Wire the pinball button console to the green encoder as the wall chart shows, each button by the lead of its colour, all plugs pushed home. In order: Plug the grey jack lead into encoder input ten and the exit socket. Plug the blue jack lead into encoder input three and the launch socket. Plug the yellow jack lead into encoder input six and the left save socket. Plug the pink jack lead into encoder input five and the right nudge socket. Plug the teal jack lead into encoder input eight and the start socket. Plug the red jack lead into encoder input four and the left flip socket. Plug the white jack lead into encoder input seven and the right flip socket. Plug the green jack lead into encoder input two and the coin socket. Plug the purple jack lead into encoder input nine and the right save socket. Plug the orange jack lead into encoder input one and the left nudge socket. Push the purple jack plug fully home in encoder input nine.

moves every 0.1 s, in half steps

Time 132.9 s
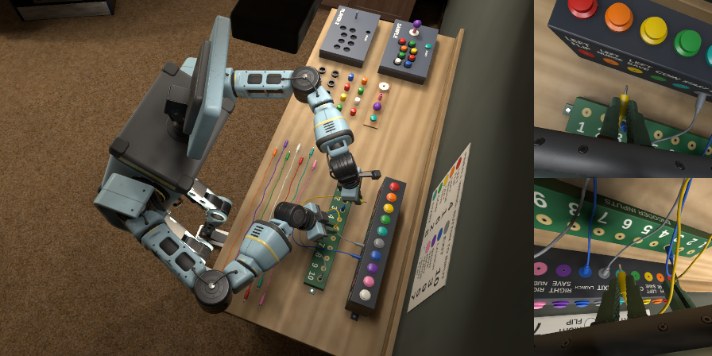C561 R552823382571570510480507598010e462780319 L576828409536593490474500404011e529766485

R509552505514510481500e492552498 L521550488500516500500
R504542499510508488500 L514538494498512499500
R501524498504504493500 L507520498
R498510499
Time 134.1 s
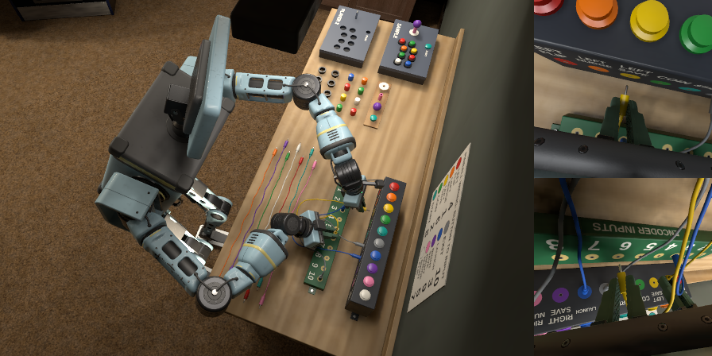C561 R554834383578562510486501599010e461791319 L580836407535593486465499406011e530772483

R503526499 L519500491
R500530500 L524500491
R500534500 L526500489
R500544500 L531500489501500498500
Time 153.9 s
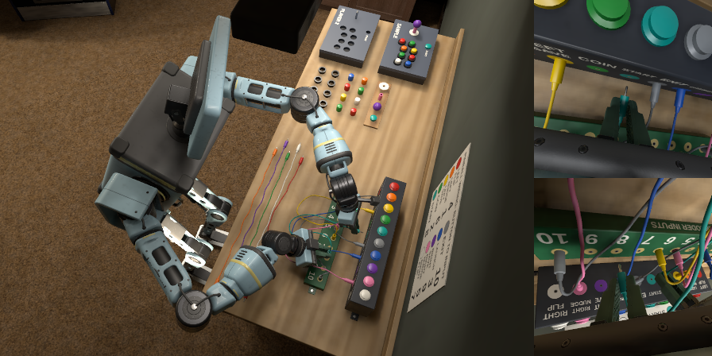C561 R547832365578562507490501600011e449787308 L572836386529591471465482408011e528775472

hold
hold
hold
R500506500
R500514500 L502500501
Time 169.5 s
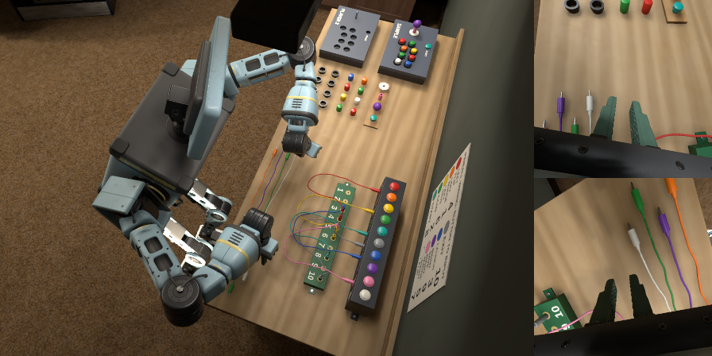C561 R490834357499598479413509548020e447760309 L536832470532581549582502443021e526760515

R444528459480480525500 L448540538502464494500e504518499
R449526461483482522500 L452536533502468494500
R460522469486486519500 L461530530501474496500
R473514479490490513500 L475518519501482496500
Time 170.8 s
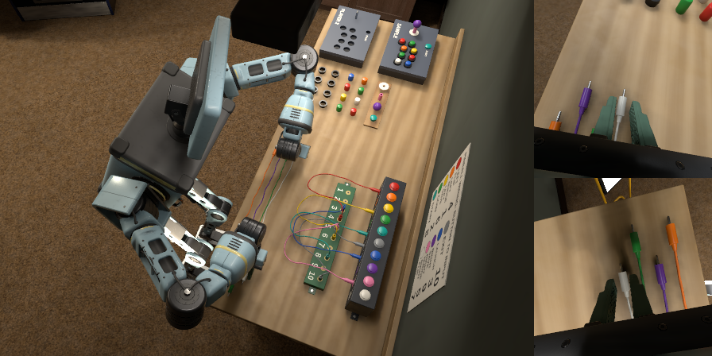C561 R479846349487593465406500533020e448765308 L526845478521579558594500465021e528769514

R500520500 L500518500
L500510500
L500504500
R500502500500498500480 L500502500500500500479
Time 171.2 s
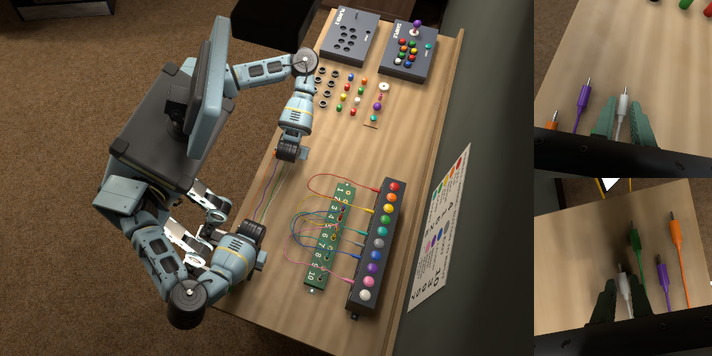C561 R479849349487593464406500533020e448767308 L526848478521579558594500465021e528770513

hold
hold
hold
hold
hold
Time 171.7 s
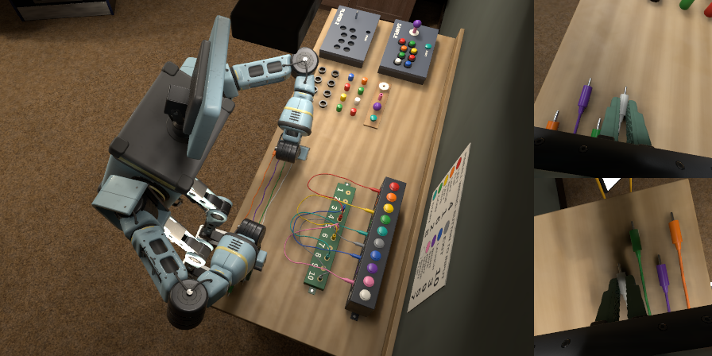C561 R479849349488593464405500532010e448767308 L526848478521579558594500465011e528770513

R505476510500494500500e505480506 L498474487490496497500
R510448520500484500500 L494446473480492496500
R518430524500476500500 L492430460474488496500
R525430520500474500500e502482507 L493430448470484495500e491460510
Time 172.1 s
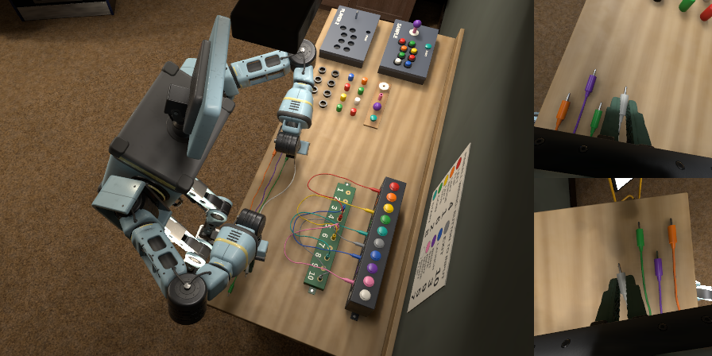C561 R482837353493593463402500519010e449761310 L525836471520586546596492473011e527765517

R539442510500470500500e502462513 L502444434468484494500e495466496
R547460498500468500500 L511464424468484496500e499484489
R555474490500468500500 L519480420468484496500e503494482
R559482485500468500500 L522488415466484496500
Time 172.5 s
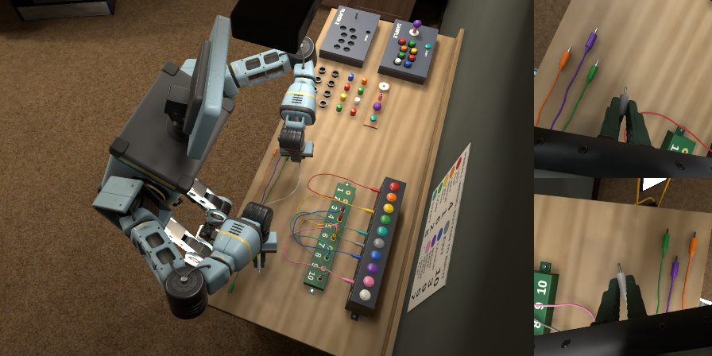C561 R493829352501593462400500495010e450755312 L527829454518595526598484488011e526760514

R560488481501468498500 L521492412466484494500
R560494483501466498500 L521494414466486494500
R562492482500466500500 L523492413466486494500
R562492482500468500500 L525490414466484494500
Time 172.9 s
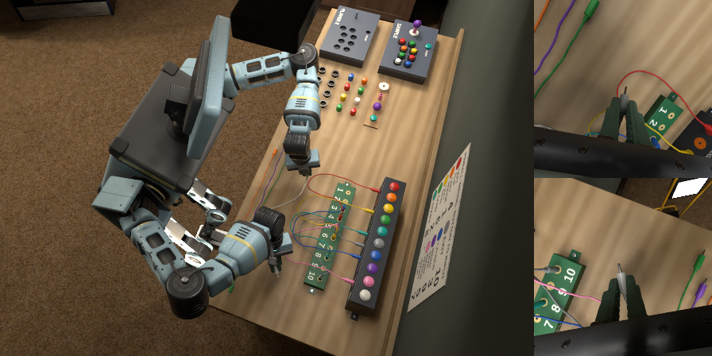C561 R506827348511593464404500470010e450756312 L532827435521598505598479505011e528762508

R560492481501468498500 L525490414466484496500e505502472
R560492481499466497500 L522490415466484496500e505502472
R560490481498466499500 L523488413466484494500
R560492483500468500500e505500504 L522488415466484494500
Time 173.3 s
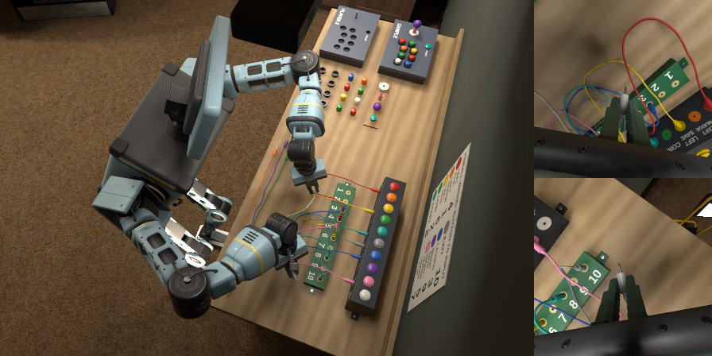C561 R518826345518593467413500450010e451757313 L537825418524596486596479521011e529763502

R562492484501468498500e505500504 L525488414466484494500
R560492483501466498500e509506505 L525488414466486494500
R560492483500466500500e511508505 L524486415466486494500
R560492483500468500500e512506508 L524486415466484494500
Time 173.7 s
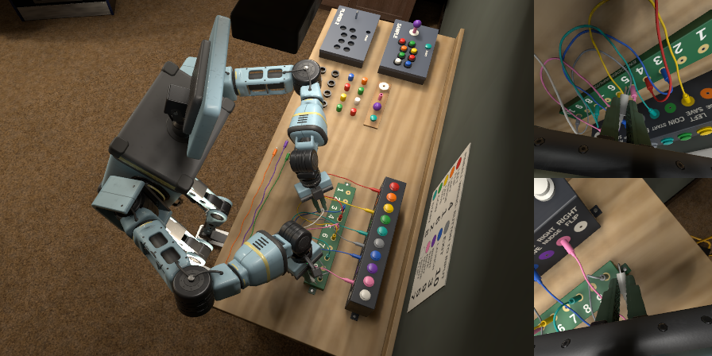C561 R533824341527593474431500428010e453758314 L543821396532587464590483539011e530767494

R560492483501468498500 L524486415466484494500
R560498483500466500500 L524488417466484494500
R558512482498466499500 L523494421464484493500
R553526485499468497500 L520508431466484494500
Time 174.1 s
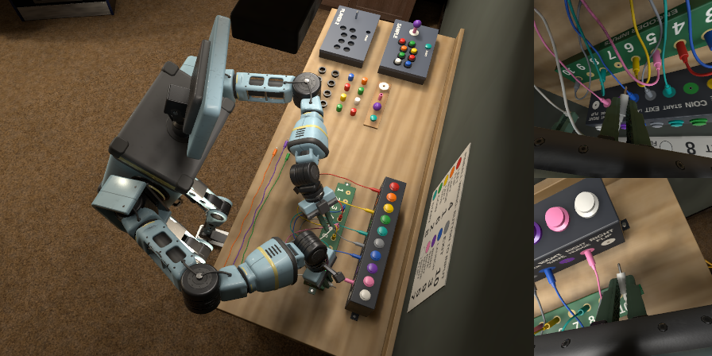C561 R546825337532593481451500413010e457761316 L548820379541575448584491554011e530772485

R543542488501474498500 L515532452470486495500
R533550489500480500500 L508552473472488495500
R523548493500486500500 L503556490478490495500
R516538497500490500500 L501544498485494495500e498542506
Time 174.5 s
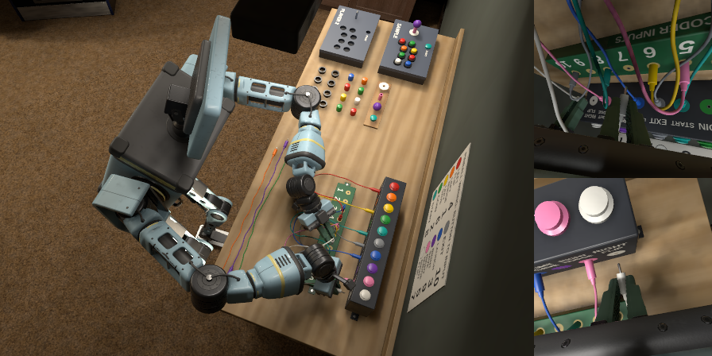C561 R553835335535593486464500407010e461768318 L550830373548563439579499562011e530785483

R507520498 L500524500492498498500
L500508500
hold
R500500500
L502500501501500503500
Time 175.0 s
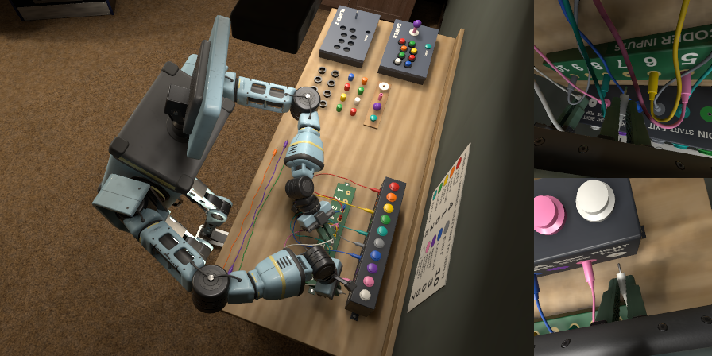C561 R553837335535593487465500406010e462770319 L550832373549561438578500562011e529787483

R504500499 L506502500508498509500
R511500497 L508504500514498515500
R516502495 L511506499518500522500
R517502493 L515506500521500527500
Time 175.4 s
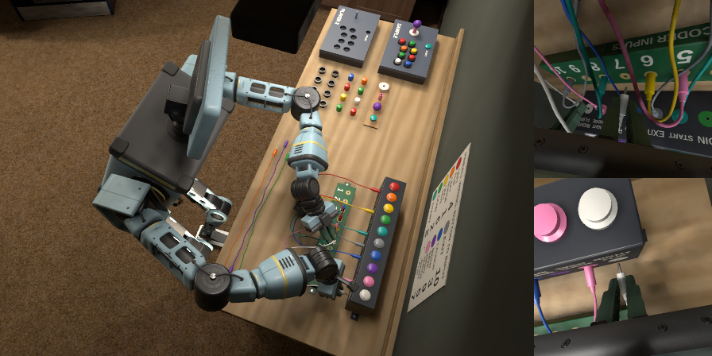C561 R555837334535593487465500406010e463771320 L552833373542572444578503563011e529784480

R514500494 L515506500523500528500
R512500495 L512506502521500526500
L506514500517500520500
R505500497499498497500 L505522497512500516500
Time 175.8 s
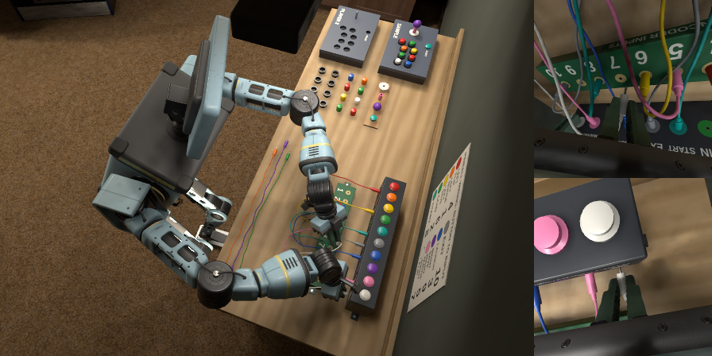C561 R557837333534593487465500406010e465772322 L554834373527586456577508563011e528781473

L499518496
R504500499501500498500 L494510494503498503500
L489506495
L491506495500500500500
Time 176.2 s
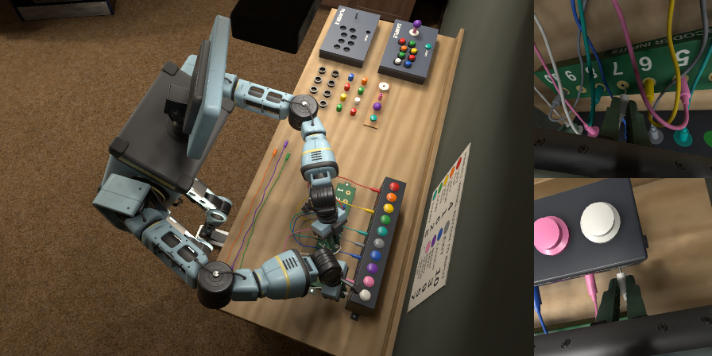C561 R557837333535593487465500406010e464772321 L553837372523588459576510564011e527782470

R503500499 L494504498494500492500
L496506501488500486500
L495508503484502483500e508502528
L495508503483502480500
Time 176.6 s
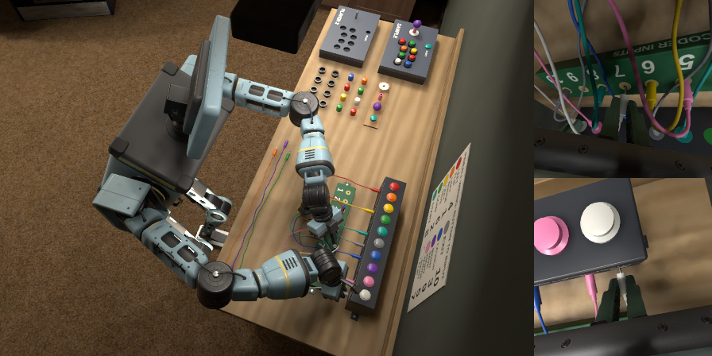C561 R557837333535593487465500406010e464772321 L552837372532582452577507563011e528782474

L494510505483500480500
L496508505485500481500
L496508505486500483500
L496508505486500483500
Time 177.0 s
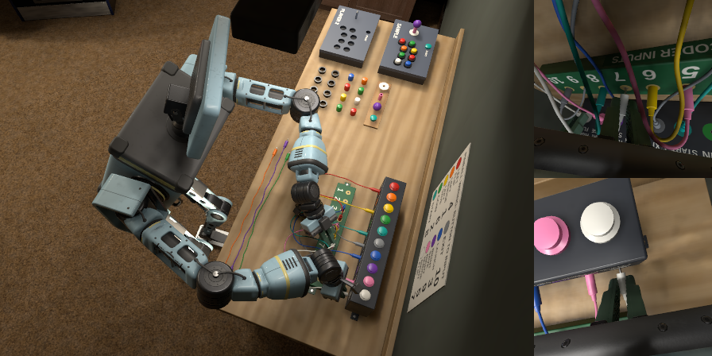C561 R557837333535593487465500406010e464772321 L551837373544570443578503563011e529786479

L496508505488500486500
L496508505491500489500
hold
hold
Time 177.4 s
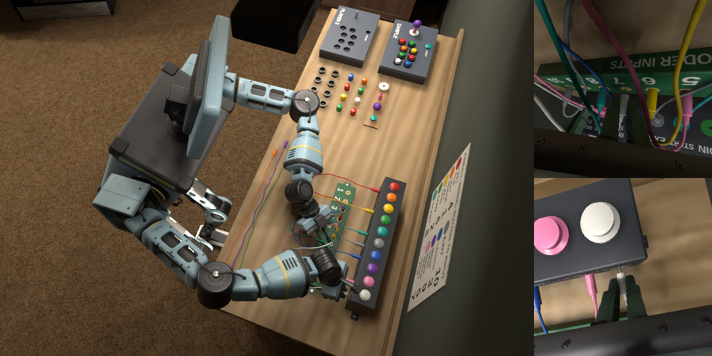C561 R557837333535593487465500406010e464772321 L550838373550561438578500563011e529790482

hold
L499514502
R504500499 L499522502
R512500495 L499530502e499508497
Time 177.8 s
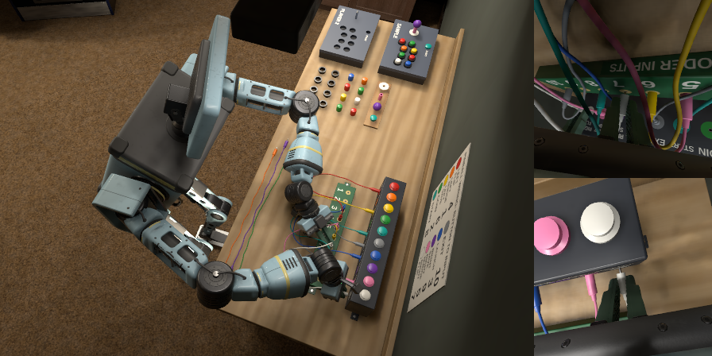C561 R558837333535593487465500406010e464772321 L550839373550560438578500563011e529791482

R521500492 L499536502
R528500490 L499540502
R533500487 L499544502
L499538502
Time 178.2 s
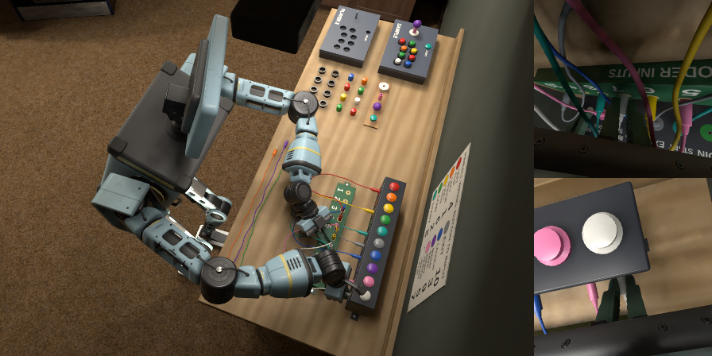C561 R559837332533594488465500406010e467773324 L550840373551558437578500563011e529793482

R521500492 L499534502
R510500495 L499518502506502506500
R498500499 L499500502
R496500501 L499496502
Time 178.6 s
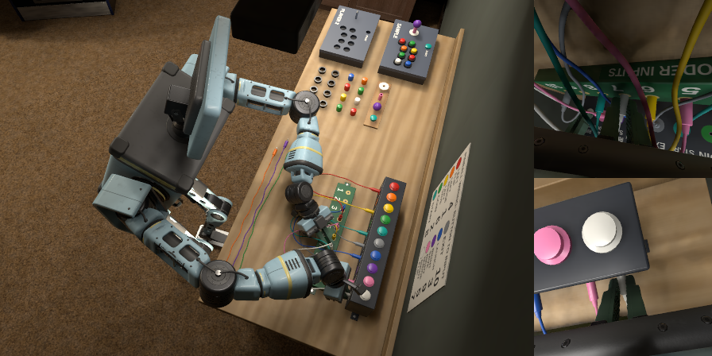C561 R559837332535593487465500406010e466772323 L550840373549561438578500562011e529792483

L499494502
hold
hold
R497498503499500502510 L499494504500500500510
hold
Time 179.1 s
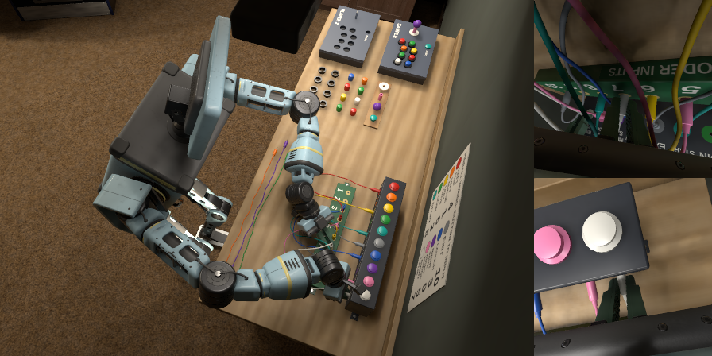C561 R559837332535593487465500406013e465772322 L550840373549562438578501562014e529791482

R497498501500500500500
hold
R496486501 L495490509
R486458506 L479468527e507476525
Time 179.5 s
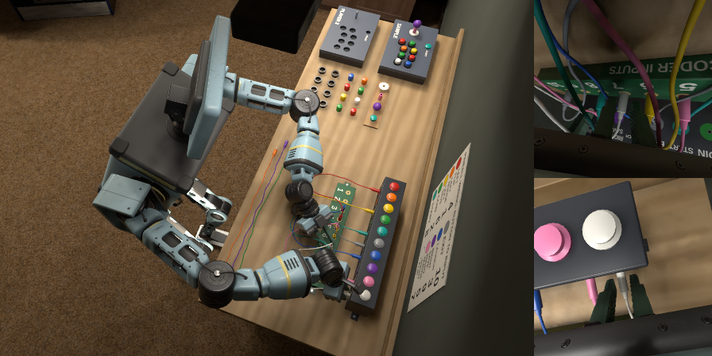C561 R559836333535593487465500406020e465771322 L550839374549562438578500562021e529790484

R466442508498508499500e476454482 L466452548504502499500e508460540
R445448508496522499500 L459450565510506501500e507450552
R433464506494530498500 L461462572518512503500
R432484504494534498500 L468484570528518505500
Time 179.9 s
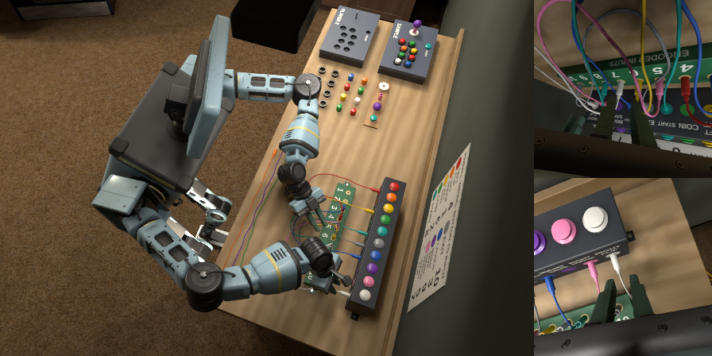C561 R548825334534592480453498412020e458761317 L542828387546566440581497558021e531780494

R432494502494536498500 L474496569532520506500
R435494501494536498500 L477498568534520506500
R434494503494536498500 L477498568534520506500
R432494504494536498500 L477498568534520506500e492456531
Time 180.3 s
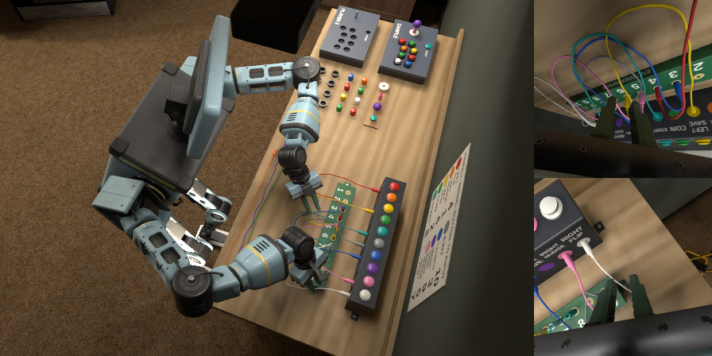C561 R533823335529590467431496428020e452757313 L536827402534581452589488543021e530770503

R432494502494534498500 L477498568532520506500e491460529
R432498502494534498500 L477498568532520506500
R432500504492536498500 L479500569532520506500
R432500504492536498500e492486500 L479500569532520506500
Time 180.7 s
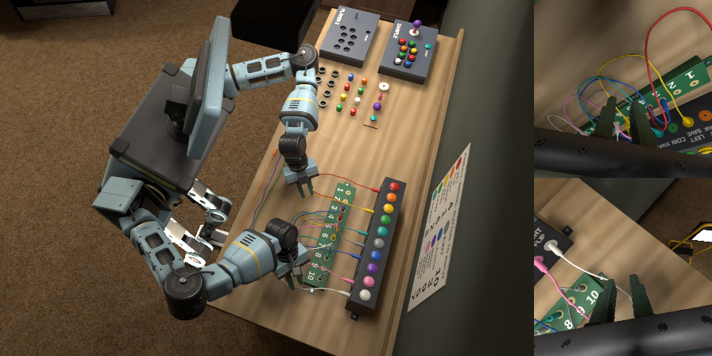C561 R518822335521587456414495449020e449755312 L531827417525591468595483525021e528763510

R432504504494536498500e494488500 L479504569532520506500
R432508504494536498500 L479506569532520504500
R432512504494536498500 L479508569532520504500
R431516506494536500500 L476512570534520506500
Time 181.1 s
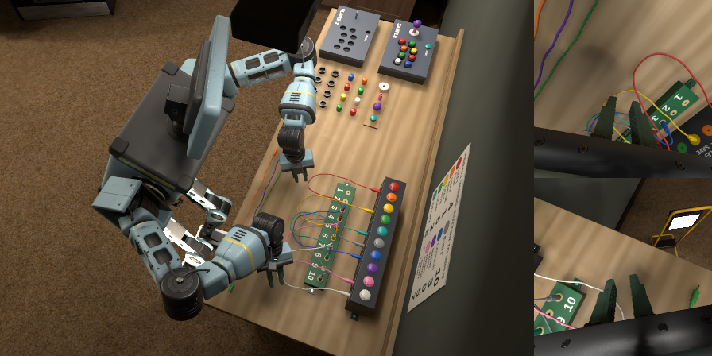C561 R505823336511585448404495471020e447753311 L526828431519597484598482508021e526760515

R431520506494536498500 L478514571532520506500
R431526506494534498500 L480518569532520506500
R429530505494536498500e503510499 L480522569532520506500e496494505
R429534505494536498500 L478526571532520506500
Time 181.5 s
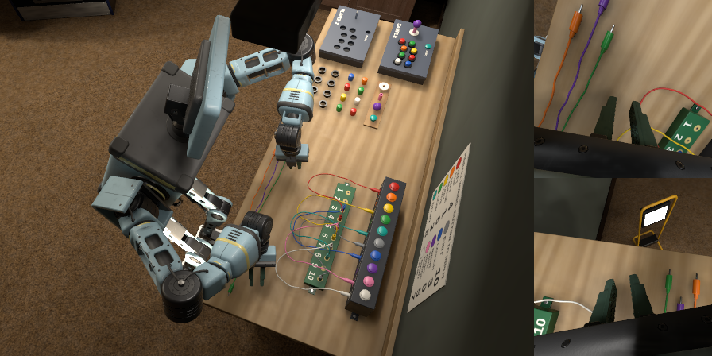C561 R487829337496582443400496501020e447756310 L521832448513599508598488486021e525759517

R431536506494536498500 L480528571532520504500
R431538506494536498500 L480530569532520504500
R437536506494532498500 L483526562528518505500
R448530507494526498500 L486520550524514503500
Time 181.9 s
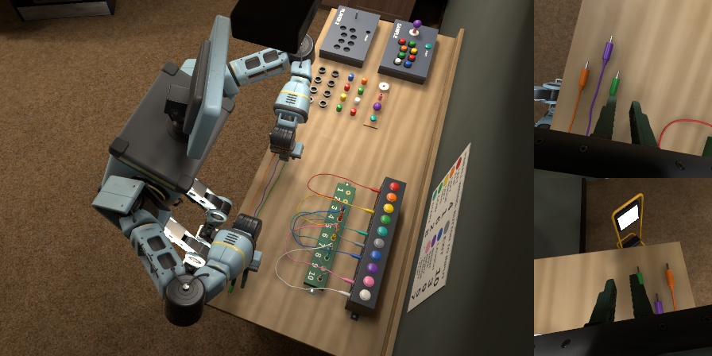C561 R472837339483579442404499527020e448761309 L517838463513595528595496469021e525760519

R467518506496518499500 L489512534516510503500
R487508502 L495506515
hold
hold
R500500500
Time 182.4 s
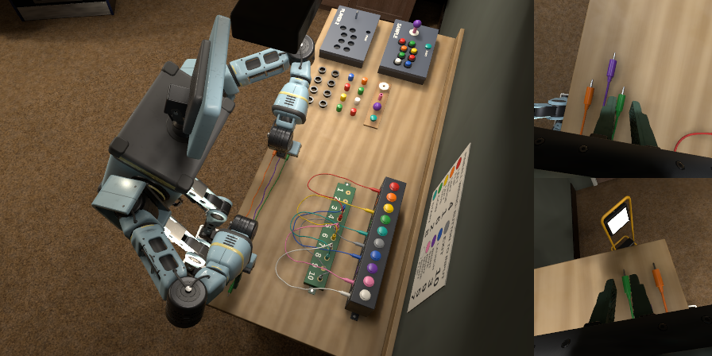C561 R468839339478578442406500535020e448763309 L515840468513593534594500465021e525761519

hold
R500502500 L500502500
R499514497 L500514500
R497528497 L500528500e504510487
R499534497 L501534498502502501500
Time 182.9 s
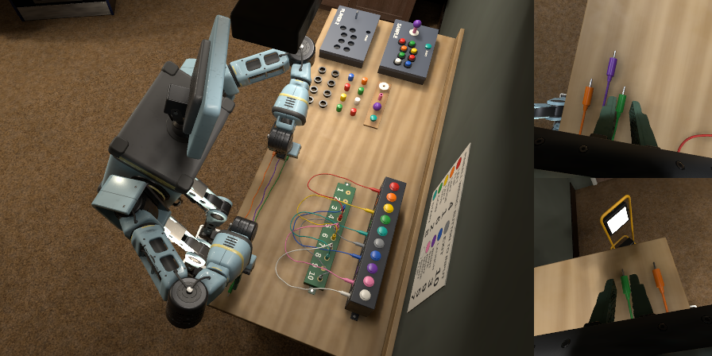C561 R467842339478578442406500535020e448765309 L515843468513593535594500465021e526763518

R501532498 L501532498
R500524500e509508505 L500526500500500500500
R500518500 L500518500
L499508502
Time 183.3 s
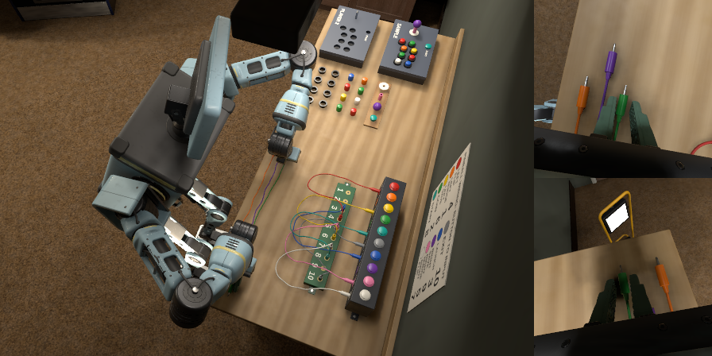C561 R467848339478578442406500535020e450768309 L515848468514593535593500464021e527766516

L500504500
hold
R500502500500498500479 L500504500500500500480
hold
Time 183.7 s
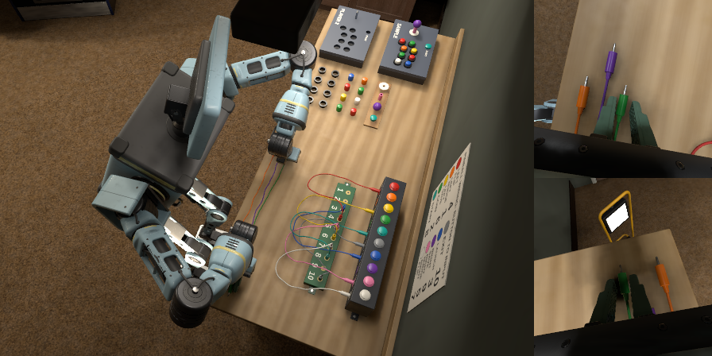C561 R467848339479578442406500534013e450768309 L515848468513593535593500464017e527766516

hold
hold
hold
hold
R505474512506504494500 L501480490498508499500
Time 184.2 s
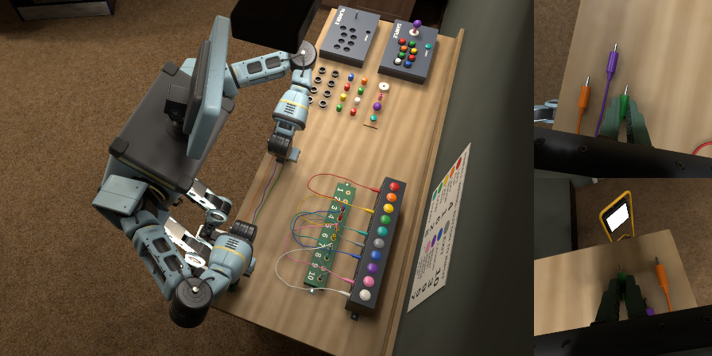C561 R467848339479578442406500534011e450768309 L515848468513593535593500464011e527766516

R513446525513510485500 L498452480498516499500
R522428538517514480500 L496432474498520499500
R531428547519514479500 L503430470498524499500e491452489
R552442556522514476500 L519442472500530500500
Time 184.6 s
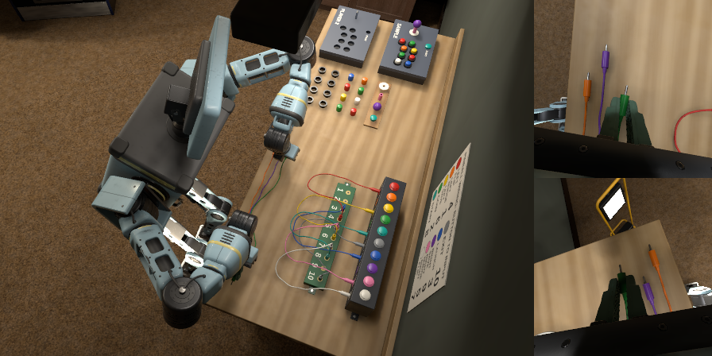C561 R472834347486587453410508543011e446760308 L515836462519593531587499450011e526758514

R568466559522516476500 L534460477500530500500
R579482562522516476500e527492521 L546474479498530499500
R582488566522516476500e532494525 L553482483499532497500
R584490566521516473500e534500525 L555488484499532497500
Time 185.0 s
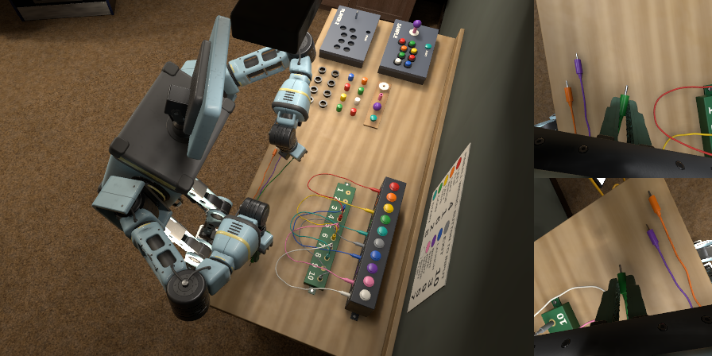C561 R486829359496595468417515554011e451758312 L523830458525593526575498434011e524754516

R587492565521516473500e534504525 L557490484498530499500
R587492563522516476500e535510528 L559494485498530499500
R587492565523516474500e533512527 L559494485498532499500
R587490565521516473500e533508529 L557492486498532499500
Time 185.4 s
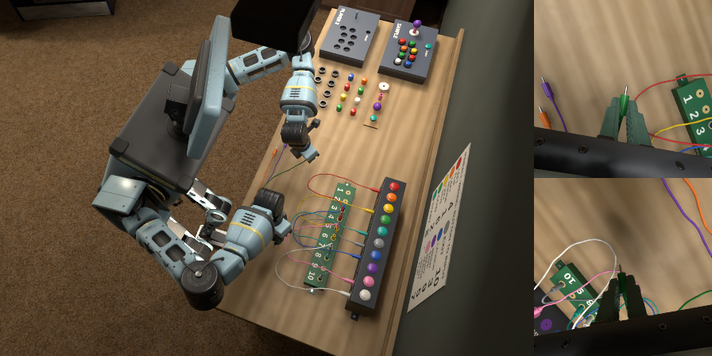C561 R507827375514598485430520568011e459759319 L537827454532593516554496416011e523755519

R587490565521516473500e535510534 L557492484498532499500
R589488563523516474500e532512531 L557492484499532497500
R588490561523514474500 L555494484501530498500
R587490563521516473500 L557492484500530500500
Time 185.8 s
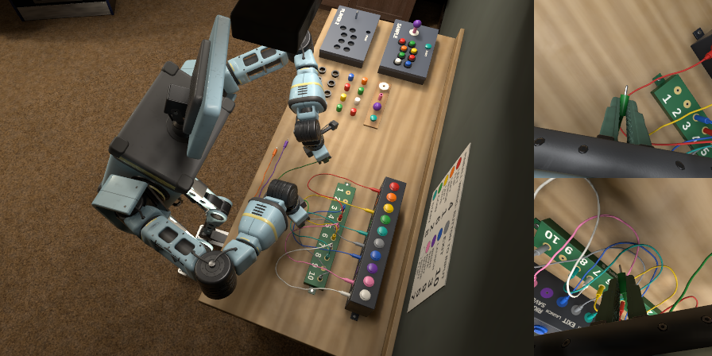C561 R527824389532595498443520579011e467762326 L550826451535593507533495406011e523756521

R587490563521516473500 L557492484498532499500
R587488563521516473500 L557492486498532499500
R587488563521516473500 L555494484498530499500
R588488561523516474500e529516547 L555494484498530499500
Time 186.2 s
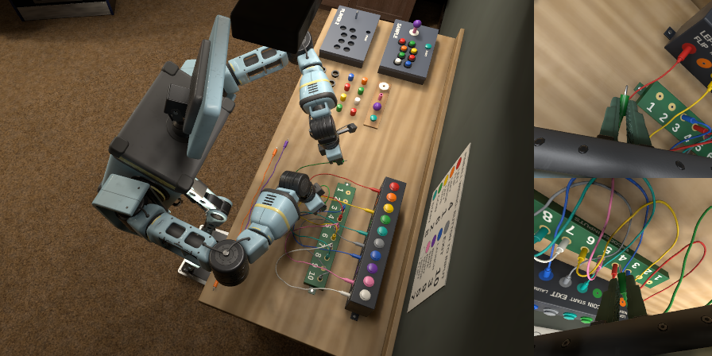C561 R546821403550586508457517589011e474766336 L563824447536593497510494401011e524758521

R586490560523516474500e530520551 L555492484498532499500
R581496557521516473500 L555492484498532499500
R572508550521516473500 L553494483498532499500
R551532531518514474500 L555492484499532497500
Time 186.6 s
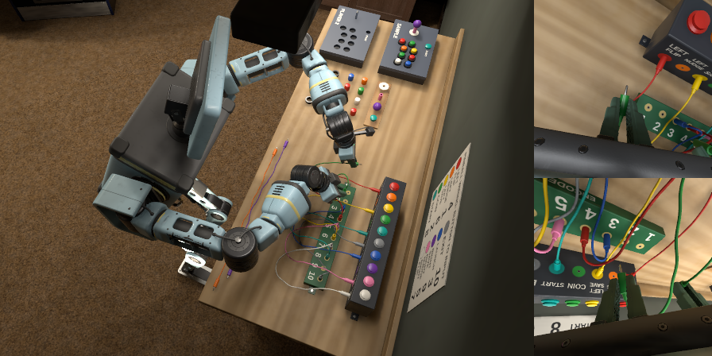C561 R563820416566573515470508595011e480773346 L575822443534593487486492401011e525761520

R527556515515514478500 L553492485499530497500e505502485
R511558505514510483500 L544494487500526500500e506502481
R504546501510506488500 L533494489500520500500
R501524498 L518498495
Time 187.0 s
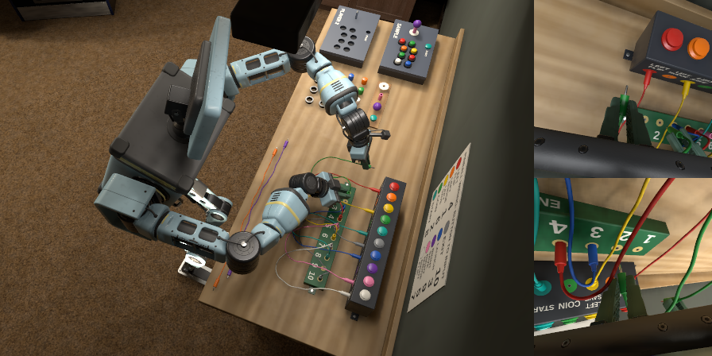C561 R567831418576562516478501598011e480784347 L585821440532593480466491406011e526762516

R498510499 L504500499500504500500
L500498500
hold
R500502500
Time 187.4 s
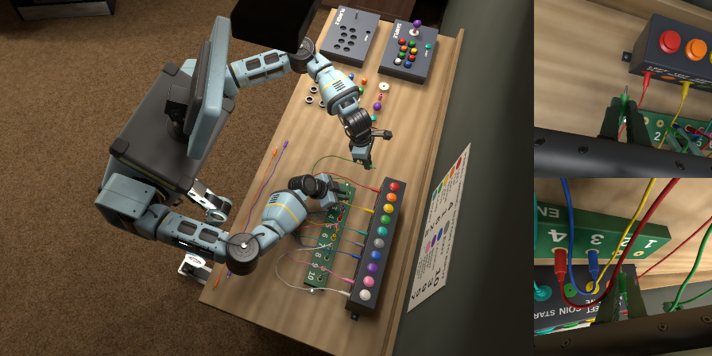C561 R567832418577562516479501598011e480785347 L586821440531593479465491407011e526762516

R502506501
R502512501
R500518500
R500522500
